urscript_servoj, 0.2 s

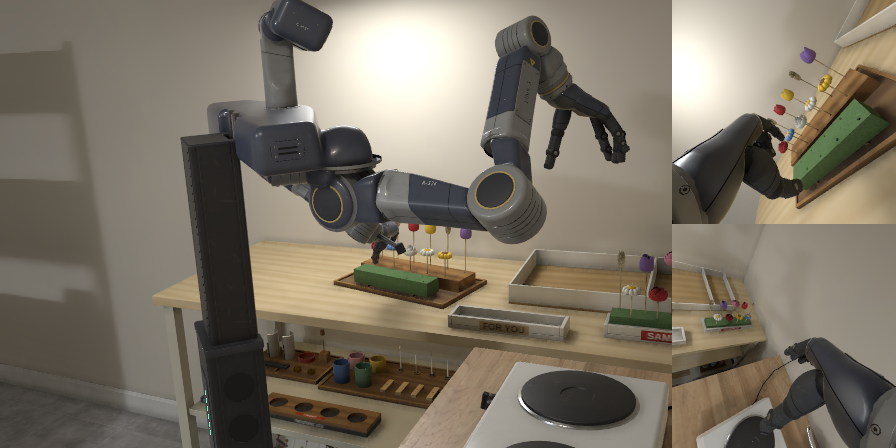R joints 55 96 -41 93 73 -109 34, 486 -293 495, 1 1 -100, 100 -8 1, 96, tips 15 -12 123, 21 106 124, 4 106 125, -13 107 122, -28 104 102. L joints 81 77 -133 115 -9 -90 95, 388 458 145, 8 60 -80, -79 -46 -42, 44, tips 15 -6 125, 15 -87 126, 6 -44 74, -10 -40 66, -22 -39 60. Torso joints 706. Base. Camera -286 -1393 743, 27 93 -25, 95 -30 -7
servoj([0.9579, 1.6725, -0.7150, 1.6315, 1.2663, -1.9101, 0.6003]) # right
rq_move(0) # right
set_thumb([0.015, -0.012, 0.123]) # right
set_index([0.021, 0.106, 0.124]) # right
set_middle([0.004, 0.106, 0.125]) # right
set_ring([-0.013, 0.107, 0.122]) # right
set_little([-0.028, 0.104, 0.102]) # right
servoj([1.4142, 1.3419, -2.3282, 2.0143, -0.1486, -1.5685, 1.6617]) # left
rq_move(137) # left
set_thumb([0.015, -0.006, 0.125]) # left
set_index([0.015, -0.087, 0.126]) # left
set_middle([0.006, -0.044, 0.074]) # left
set_ring([-0.010, -0.040, 0.066]) # left
set_little([-0.022, -0.039, 0.060]) # left
set_torso([0.706])
set_base([0.000, 0.000, 0.0000])

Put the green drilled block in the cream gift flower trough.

servoj([0.9583, 1.6705, -0.7163, 1.6331, 1.2651, -1.9090, 0.6002]) # right
servoj([1.3810, 1.2664, -2.3642, 1.8347, -0.2059, -1.5221, 1.7176]) # left
set_index([0.016, -0.088, 0.126]) # left
set_middle([0.006, -0.044, 0.075]) # left
set_base([0.000, 0.000, -0.0002])
